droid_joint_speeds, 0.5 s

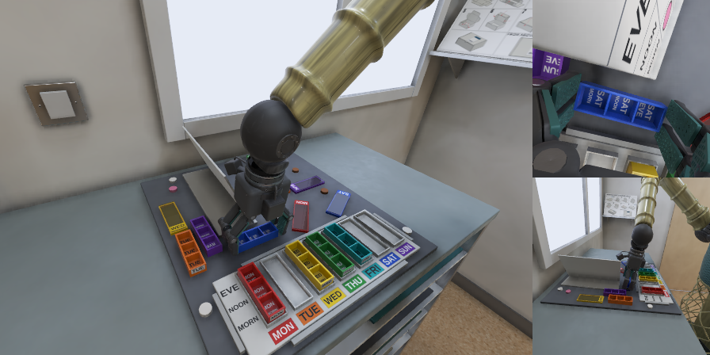R joints 132 16 36 113 -69 -44 92, 689 -53 33, 15 -5 -99, -33 -95 0, 95. Torso joints 624. Base. Camera 447 229 398, 52 -67 -53, -77 -64 4

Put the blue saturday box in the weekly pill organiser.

[0.11, 0.29, 0.07, 0.22, -0.10, -0.07, -0.63, 0.23, -0.001, 0.000, 0.000, 0.000]
